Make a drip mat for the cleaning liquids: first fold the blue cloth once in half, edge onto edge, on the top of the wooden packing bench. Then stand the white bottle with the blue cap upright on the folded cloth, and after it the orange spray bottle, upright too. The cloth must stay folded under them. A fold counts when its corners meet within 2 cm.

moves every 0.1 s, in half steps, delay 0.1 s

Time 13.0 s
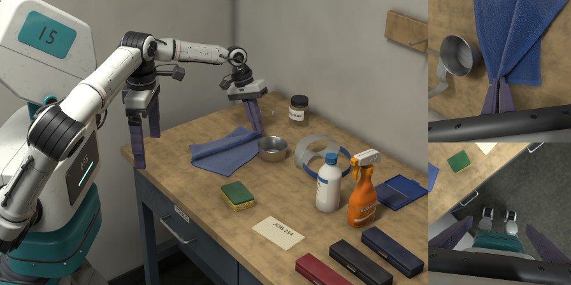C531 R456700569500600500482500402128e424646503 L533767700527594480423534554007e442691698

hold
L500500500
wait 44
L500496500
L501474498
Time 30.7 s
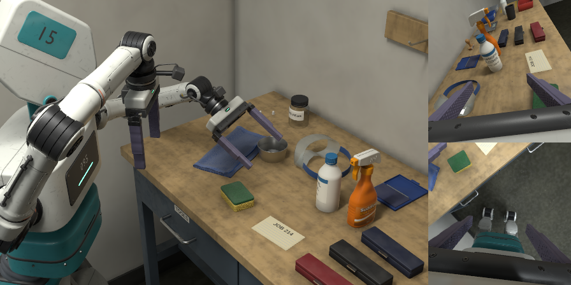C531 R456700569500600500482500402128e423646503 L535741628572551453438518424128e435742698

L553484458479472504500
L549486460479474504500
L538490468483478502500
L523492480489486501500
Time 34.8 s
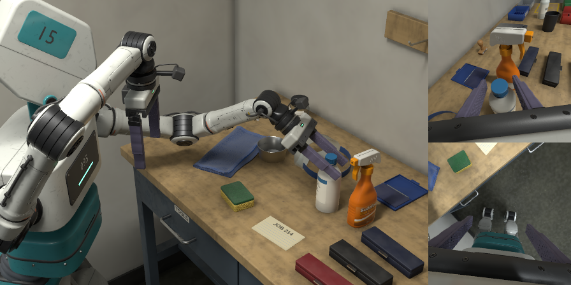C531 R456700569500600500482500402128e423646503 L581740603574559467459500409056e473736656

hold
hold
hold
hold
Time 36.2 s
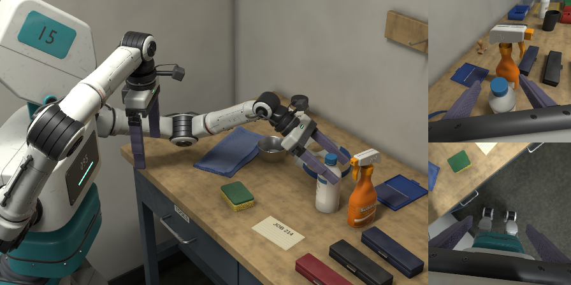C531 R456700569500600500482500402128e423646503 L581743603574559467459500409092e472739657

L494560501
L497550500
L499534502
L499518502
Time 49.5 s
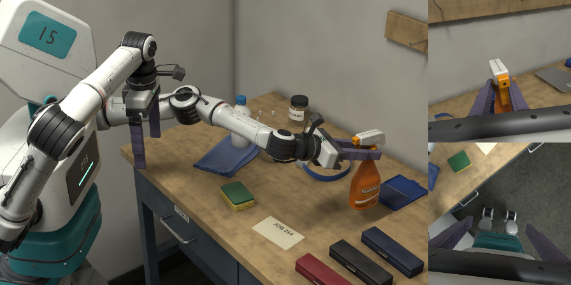C531 R456700569500600500482500402128e423646503 L598717591593526527528500404032e479697621

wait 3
L497496500
hold
L497494500
hold
hold
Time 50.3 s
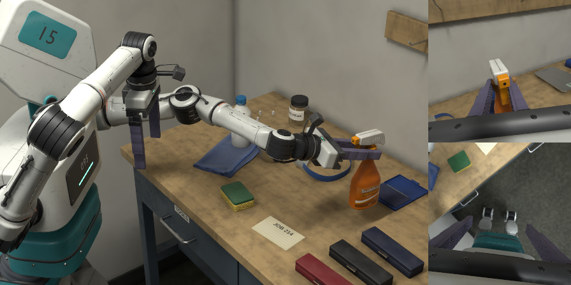C531 R456700569500600500482500402128e423646503 L598717591593526527528500404032e479697621

L486494512500510500500
L467494525500522500500
L454490542500530500500
L444492545500534500500
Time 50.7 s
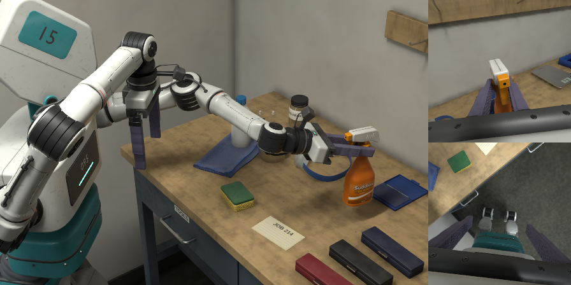C531 R456700569500600500482500402128e423646503 L592716595596526514515500401032e478692642

L438492546501536498500
L434492548501536498500e448490637
L431492552500536500500e434496632
L423492556500534500500e424508626
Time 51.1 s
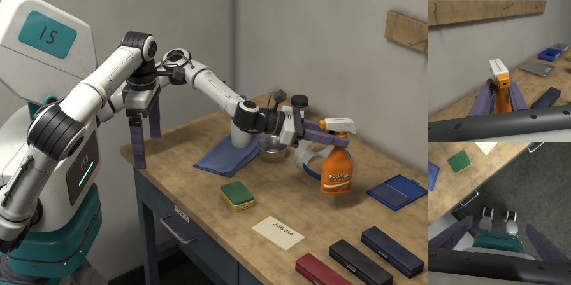C531 R456700569500600500482500402128e424646503 L578715606596526488488500401032e467690673

L419496561500532500500e414516616
L419496561500528500500
L419496564500522500500
L418496565501518498500
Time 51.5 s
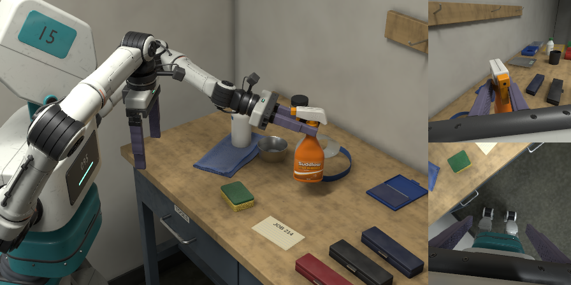C531 R456700569500600500482500402128e424646503 L561715620591527469468500405032e448694695

L418496565501516498500
L420498567498516499500
L421496565498516499500
L421498565498514499500
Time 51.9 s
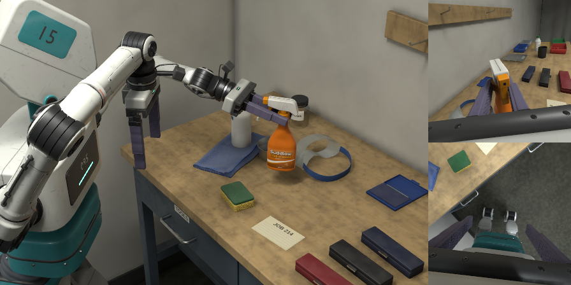C531 R456700569500600500482500402128e424646503 L543715635587527459457500410032e426707708

L419496564500514497500e403586520
L418496565500516497500e408592507
L418496565500516497500e418590494
L419498564498514499500e427582486
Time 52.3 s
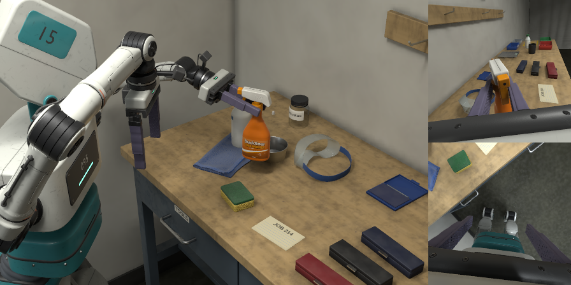C531 R456700569500600500482500402128e424646503 L526716649582527450448500415032e406726710

L419500564498516499500e436574480
L422504561498516496500e447566476
L434516552498512496500e456556475
L451528540498508499500e463546476
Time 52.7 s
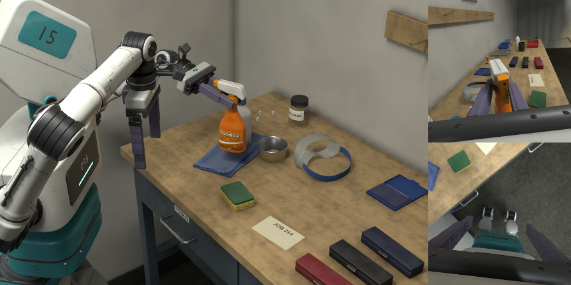C531 R456700569500600500482500402128e423646503 L510718662577526442440500420032e394740705

L473538522
L489546507
L497540500
L498526499
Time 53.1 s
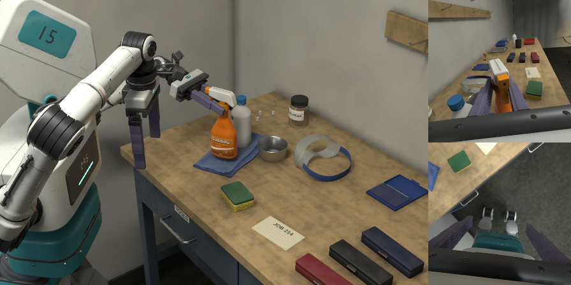C531 R456700569500600500482500402128e424646503 L506728665576526441438500421032e389746701

L498514499
L498508499500500500532
L498504499
hold
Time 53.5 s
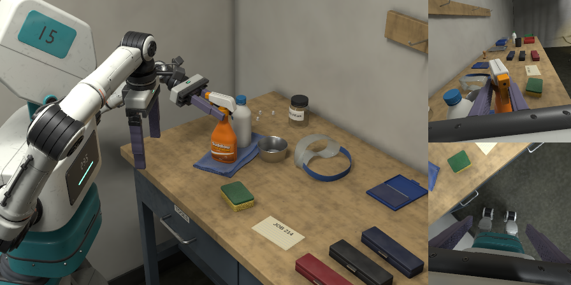C531 R456700569500600500482500402128e424646503 L506730665576526441439500421032e388746701

hold
hold
hold
hold
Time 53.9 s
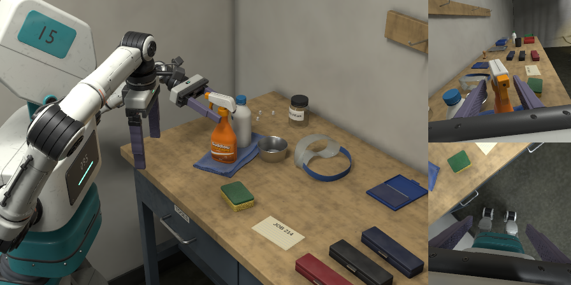C531 R456700569500600500482500402128e424646503 L506730665576526441438500421064e388746701

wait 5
L502500501
hold
hold
hold
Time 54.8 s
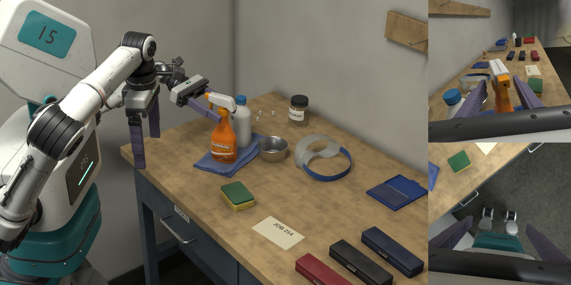C531 R456700569500600500482500402128e424646503 L506730665576526441438500421064e388746701

L479494517e492512491
L454484535e478518485
L435478550e470516484
L427474560e471510485
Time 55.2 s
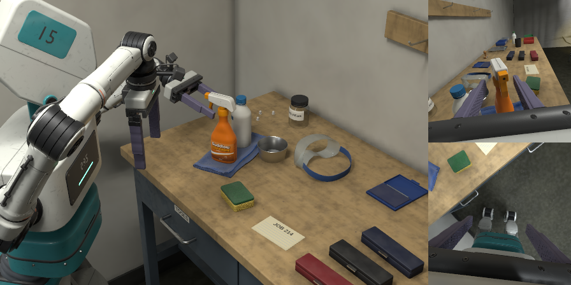C531 R456700569500600500482500402128e424646503 L498727672576526441439500421064e384749698

L426468564e477504490
L431460568500502500500e487494500
L444452568e501482511
L460448563
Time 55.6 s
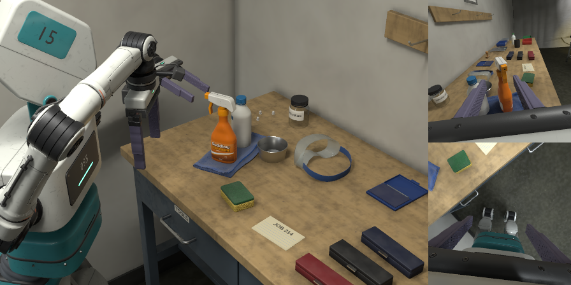C531 R456700569500600500482500402128e424646503 L483719687576526440438500421064e381748698

L474456549
L485468532
L495482516
hold
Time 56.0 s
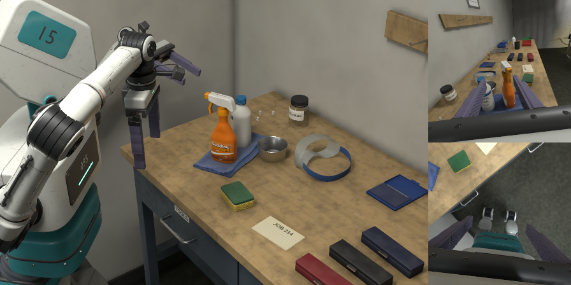C531 R456700569500600500482500402128e423646503 L479712694576526440438500421064e383744701

L500500500
hold
hold
hold
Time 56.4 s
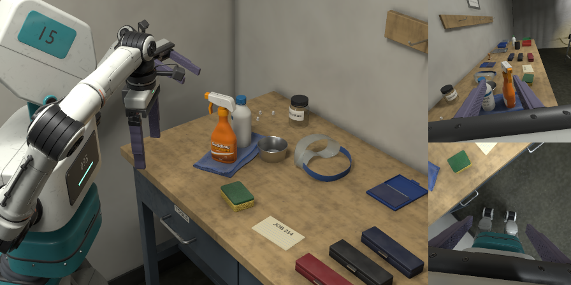C531 R456700569500600500482500402128e423646503 L479712694576526440438500421064e383744701

hold
hold
hold
hold
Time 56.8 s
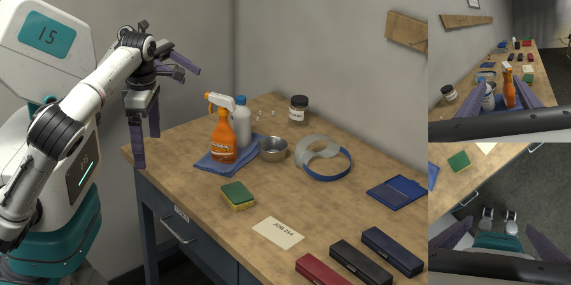C531 R456700569500600500482500402128e423646503 L479712694576526440438500421064e383744701

done
